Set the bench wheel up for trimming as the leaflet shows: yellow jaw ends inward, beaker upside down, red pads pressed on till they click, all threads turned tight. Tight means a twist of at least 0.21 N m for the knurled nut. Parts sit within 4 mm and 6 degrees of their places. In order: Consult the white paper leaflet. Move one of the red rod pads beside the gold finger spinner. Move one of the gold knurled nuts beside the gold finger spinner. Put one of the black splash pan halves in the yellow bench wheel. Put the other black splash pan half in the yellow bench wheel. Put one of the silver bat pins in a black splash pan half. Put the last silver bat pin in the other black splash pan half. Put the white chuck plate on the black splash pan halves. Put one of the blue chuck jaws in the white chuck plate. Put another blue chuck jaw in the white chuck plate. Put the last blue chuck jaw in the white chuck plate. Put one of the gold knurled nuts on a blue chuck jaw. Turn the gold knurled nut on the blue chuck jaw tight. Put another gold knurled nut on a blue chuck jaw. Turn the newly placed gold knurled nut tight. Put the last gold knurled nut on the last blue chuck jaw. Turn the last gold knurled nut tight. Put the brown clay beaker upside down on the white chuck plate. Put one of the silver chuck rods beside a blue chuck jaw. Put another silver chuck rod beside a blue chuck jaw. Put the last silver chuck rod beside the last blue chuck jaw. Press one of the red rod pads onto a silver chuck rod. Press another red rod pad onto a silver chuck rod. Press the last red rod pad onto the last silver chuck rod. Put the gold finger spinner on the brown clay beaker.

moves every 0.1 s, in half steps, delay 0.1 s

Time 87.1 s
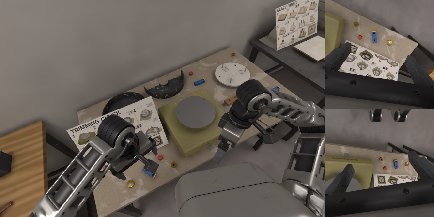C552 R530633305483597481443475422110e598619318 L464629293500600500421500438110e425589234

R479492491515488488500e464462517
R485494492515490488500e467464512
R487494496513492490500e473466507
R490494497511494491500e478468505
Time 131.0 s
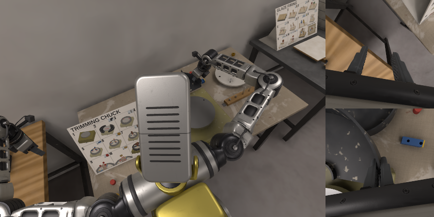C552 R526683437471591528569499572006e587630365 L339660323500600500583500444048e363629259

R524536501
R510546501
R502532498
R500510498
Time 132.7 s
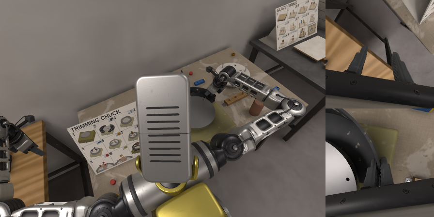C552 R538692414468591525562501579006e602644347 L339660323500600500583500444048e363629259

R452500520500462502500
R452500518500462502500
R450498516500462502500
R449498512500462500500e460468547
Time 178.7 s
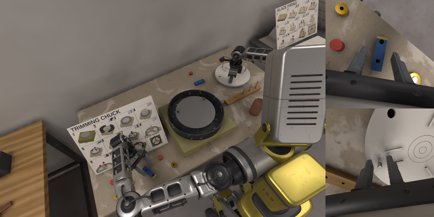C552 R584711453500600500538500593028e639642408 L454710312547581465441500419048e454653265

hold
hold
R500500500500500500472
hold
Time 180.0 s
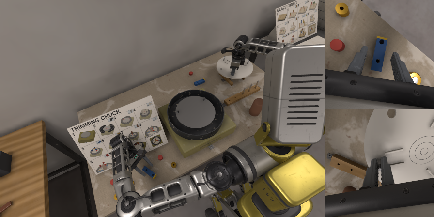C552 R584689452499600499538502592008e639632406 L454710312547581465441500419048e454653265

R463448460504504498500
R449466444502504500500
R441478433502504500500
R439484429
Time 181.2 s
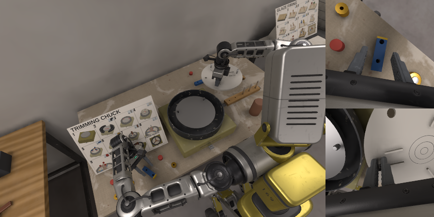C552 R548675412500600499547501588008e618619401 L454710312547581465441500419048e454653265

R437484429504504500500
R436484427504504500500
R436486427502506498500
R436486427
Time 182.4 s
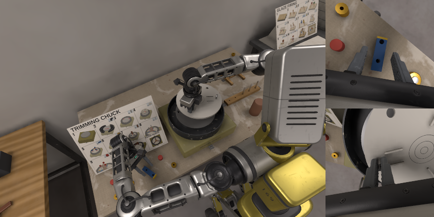C552 R508668366500600499555501583008e579615380 L454710312547581465441500419048e454653265

R486542486
R498544496e490510497
R502524502e496500497
hold
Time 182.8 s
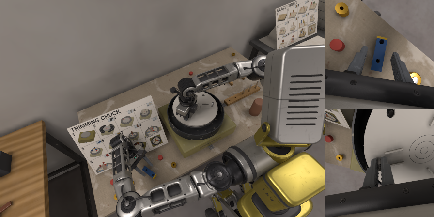C552 R506677363499600499556502583008e577617380 L454711312547581465441500419048e454653265

hold
R500496500504500498500
hold
R502496500504500498500
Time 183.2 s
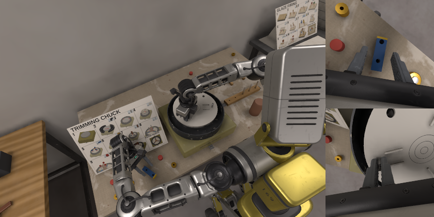C552 R506677363499600499556501583008e576617379 L454710312547581465441500419048e454653265

R502498500505500495500
R502502500507502493500
R502506500507504493500
R502506502
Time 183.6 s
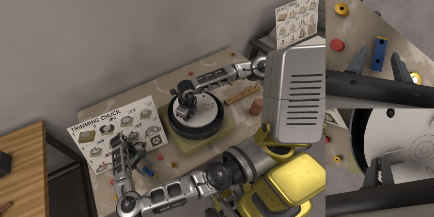C552 R506678363502600501557498582008e575617378 L454710312547581465441500419048e454653265

R502506502
R502506500
R500506500
R500508500
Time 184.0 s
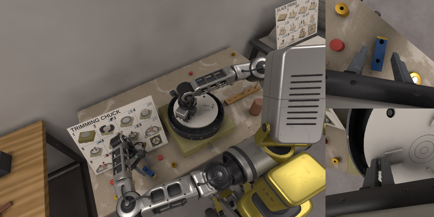C552 R506680363502600502558497582008e575618378 L454710312547581465441500419048e454653265

R500508500
R502508500
R502506500
R502506502
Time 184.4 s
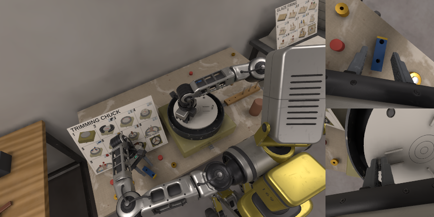C552 R506682363502600502558497582008e574619378 L454710312547581465441500419048e454653265

R500504502
hold
hold
R500496500
hold
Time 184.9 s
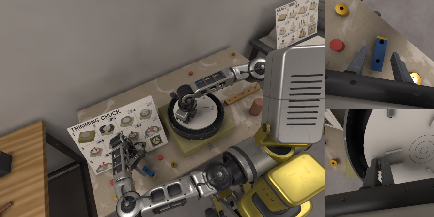C552 R506683363502600502558497582008e574619378 L454710312547581465441500419048e454653265

hold
hold
R500500500500500500517
hold
hold
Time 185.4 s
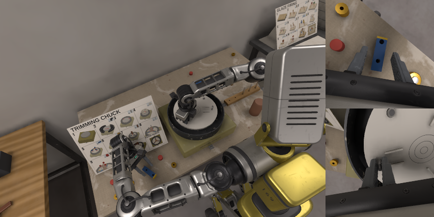C552 R506683363502600501558498582025e574619379 L454710312547581465441500419048e454653265

hold
R502492500 L500504498
R502462502 L501522496
R504434503500500500540 L503536496500502500500
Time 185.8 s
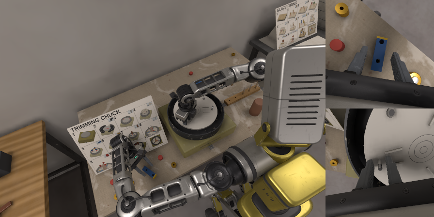C552 R506682363503600502558497582025e575618378 L454711312547581465441500419048e454653265

R514434512500502498540 L504530498
R530450527500504498540 L502518500500500500460
R550478546498506498536 L500508500500500500460
R566500562496508497500 L500502500500500500460
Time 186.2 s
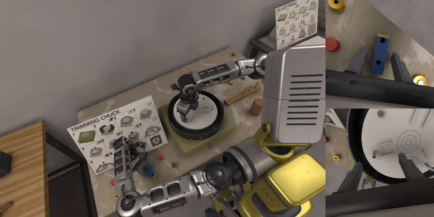C552 R510669367503600502559497580087e581613381 L454717312547581465440500420028e453654266

R573514571496510497500 L500498500500500500477
R578516573498510496500
R580518573497510494500
R578518573495508495500 L500490500
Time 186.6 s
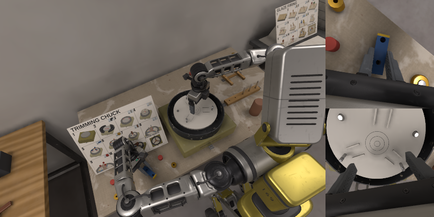C552 R526672382505600499565498576099e597614392 L454717311547581465440500420023e454654266

R578520573496508497500 L500454500
R573516567498508496500e568506526 L502424500
R552512546498506496500 L502438502
R525506525500504498500 L502468502
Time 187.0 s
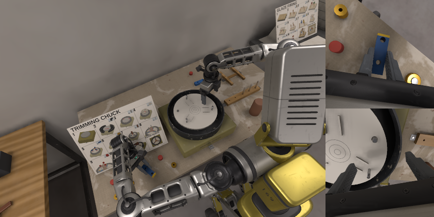C552 R542676397508600495569498572099e610616398 L454706312547581465440500420023e454653264

R514504514 L502482502
R514502512500502498500 L502482502
R516502514 L502482502
R514504514500502500500 L502484504
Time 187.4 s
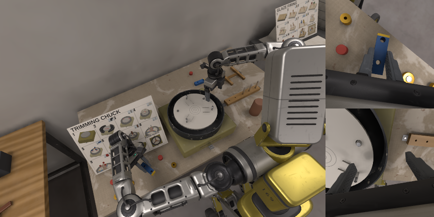C552 R546676400509599495570498571099e613616399 L455702312547581465440500420023e454653264

R514504514500502500500 L502484504e500494502
R514504514 L502482504e500492502
R516504514498502498500e506500501 L504482503e500480502
R516504512e512506502 L504484503e500476500
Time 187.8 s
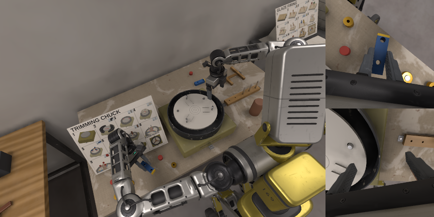C552 R549677403509599494571498570099e616617400 L455698313547581465440500420023e454651264

R532506526498504500500 L516468516500486500500e502478498
R560512547498508498500 L539446535500462500500
R582516556498510496500 L562438557500444500500
R589518553498510496500 L571448566500440500500
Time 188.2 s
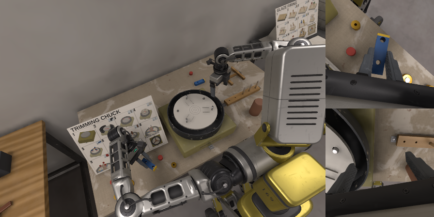C552 R558679411510599492574498567099e625619402 L461691318552581473455500411023e454649264

R592518545496508497500 L571456570500440500500
R598516538496508497500 L572456574502438500500
R600516530498508498500 L572456576502438498500
R603516521498508498500e583514484 L572456574502438498500
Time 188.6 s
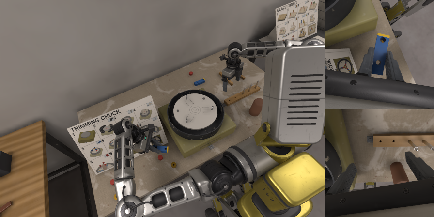C552 R578683420511599489578498562099e643624402 L476682333558581498497500400023e454648263

R605516519496510497500e580514478 L570456574502438500500
R605516519496510497500 L568456574502438500500e496488513
R605516517496508497500 L568456574502438500500
R607516517496508497500 L568458574502440500500
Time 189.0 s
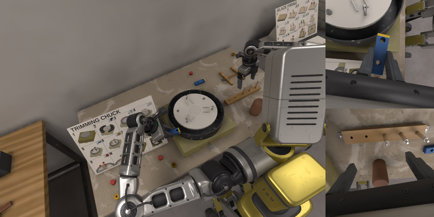C552 R601687424512598485582499557099e659628397 L491673348553581523541500409023e454645266

R607516517498508496500 L566458572502440500500
R607516517498508496500 L563460569502440498500
R605516517496508497500 L551474556502448498500
R605516519496510499500 L537496542502464500500
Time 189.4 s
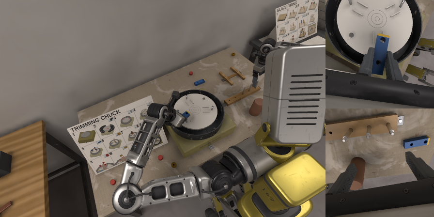C552 R623690428512598482585499552099e673636390 L504665362539581543575499434023e454633275

R605518517496510499500 L523522525502482500500
R601518516496508497500e534522469 L511542511502494500500e499498508
R584530514498506496500e524518479 L502538502
R562546510500504498500e516520486 L498518500
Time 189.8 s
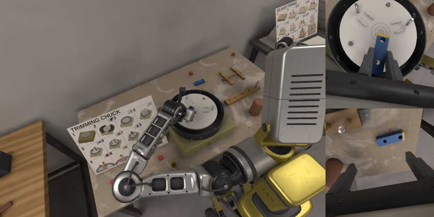C552 R645694431512597478589500546099e681641384 L508670367533581548583500444023e454632278

R537568507500502498500e509528495
R517582504
R504566500
R500530500
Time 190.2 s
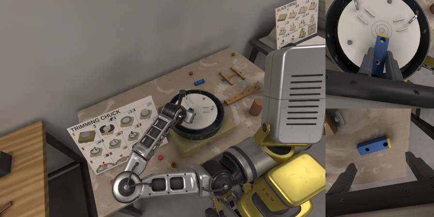C552 R652709432513596477589499545099e682646384 L508671367533581549583500444023e454632278

hold
hold
hold
L502502500
L502506502500498500500
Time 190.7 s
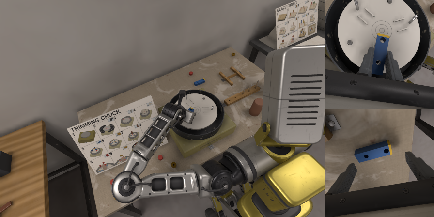C552 R652711432513597478589499545099e682646384 L508671367533581549583500444023e454632278

L500510502
L500512500
L500510498
L500510500
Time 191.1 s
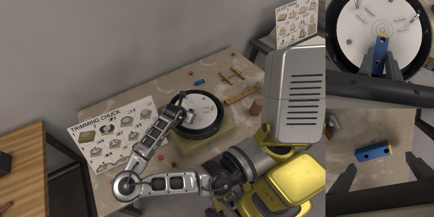C552 R652711432513597478589499545099e682646384 L508674367532581549583500445023e454633278

L500510500
L500512500
L500512500
L500510500
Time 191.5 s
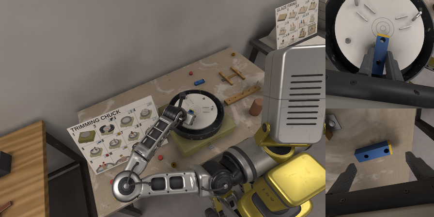C552 R652711432513597478589499545099e682646384 L508676367533581549583500445023e453633278

L500510500
L500510500
L500510500
L500510500
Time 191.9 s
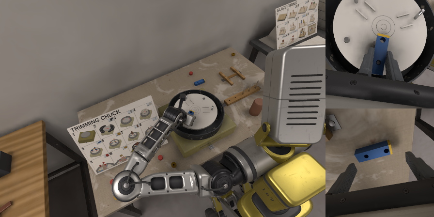C552 R652711432513597478589499545099e682646384 L508678367532581549583500445023e453634279

L500512500
L500512500
L500510500
L500510500
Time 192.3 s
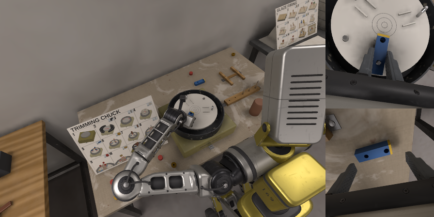C552 R652711432513597478589499545099e682646384 L508681367533581549583500445023e453635279

L500508500
hold
hold
L500502500500500500517
hold
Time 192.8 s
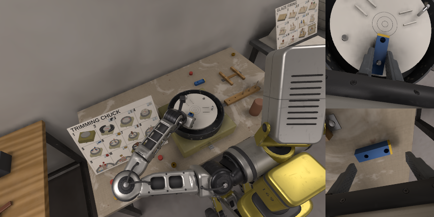C552 R652711432513597478589499545099e682646384 L508681367533581549583500445023e453635279

hold
hold
R498502500 L500494498
R490508499498494502500 L500470498
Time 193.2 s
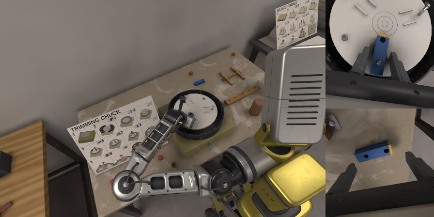C552 R652711432513597478589499545099e682646384 L508681367533581549583500445040e453635279

R484518500498490502500 L494450497498500502500
R488526500500492502500 L474448487491500505500
R494530501 L454458473485500510500e506488483
R498524500e499514504 L433472460478500515500
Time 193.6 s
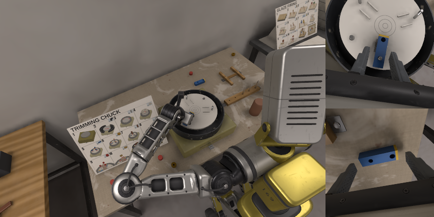C552 R650716432513597478587500549099e680646385 L503671364529585544583500445040e454633276

R500514500500500500460 L415480452472500518500
R502506500500500500460 L409484449470500520500
R500500500500500500460 L409484447470500520500
R500500500500500500490 L407484447470500520500
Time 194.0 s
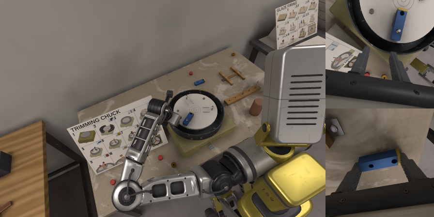C552 R650718432513597478587500550076e680648385 L485667354518595526583500445040e454634273

R500500500500500500490 L407482447470500520500e503490496
R500500500500500500490 L407482447470500522500e504488498
R500492500 L413486450470500520500e502490502
R500460500 L435508464478500515500e500502500
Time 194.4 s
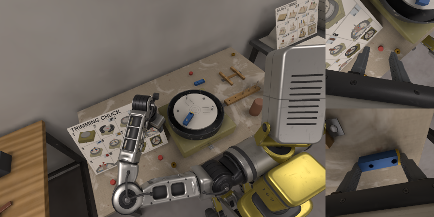C552 R650717432513597477587500549076e680648385 L466664343504600506583500444040e455633272

R496430499500498500500 L461526479487500510500
R485422494500494500500 L480524488
R470432486500484500500 L494510497
R448446474500466498500 L500502500498500502500
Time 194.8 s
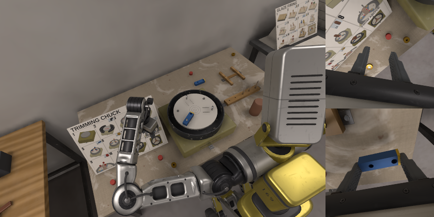C552 R646702431514597479584500554076e681646384 L461667340500600500583500444040e454635271

R429458467498448498500
R417466462498442500500
R412468461498442500500
R412468459500442500500e461468529
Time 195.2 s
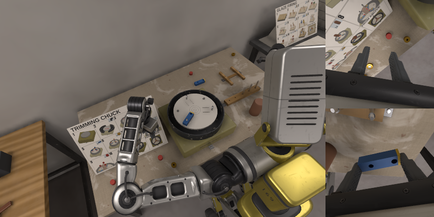C552 R630694423522597486556500583076e676642389 L461667340500600500583500444040e454634271

R410468459500440502500e455464530
R410468461498440502500e449464531
R410470461498442500500e441462532
R410470459500442500500
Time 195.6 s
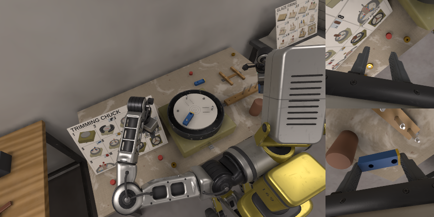C552 R611688415526596496515500599076e665634395 L461667340500600500583500444040e454634271

R410468459500442500500
R408468461498442500500
R408468461498442500500
R408468461500442502500
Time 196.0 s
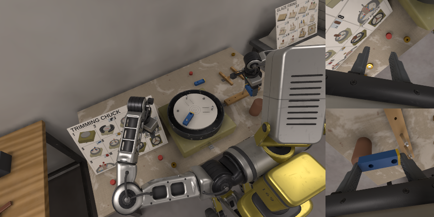C552 R591681406526596507472500596076e649626401 L461667340500600500583500444040e454634271

R408470459500440502500e418466508
R406470459498440500500
R406468459500442500500
R406468459500442502500
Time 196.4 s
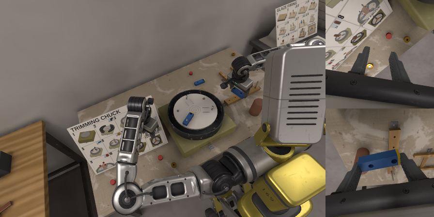C552 R571674397520596517433500575076e631620402 L461667340500600500583500444040e454634271

R406468459500442502500
R406470459500442500500e420480486
R408470459500440500500e423482481
R408470459500440500500e427488479
